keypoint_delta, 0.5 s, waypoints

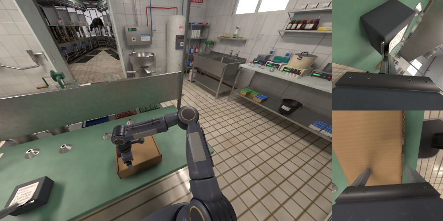R -209 611 337, -2 100 3, 42 4 -91, 100. L -636 605 124, 43 45 78, -26 -77 59, 0. Base. Camera 1544, 0 60 80, 100 0 0

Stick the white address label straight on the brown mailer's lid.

R519474527511503475494496515 L494476511502504498499497503 B500500500
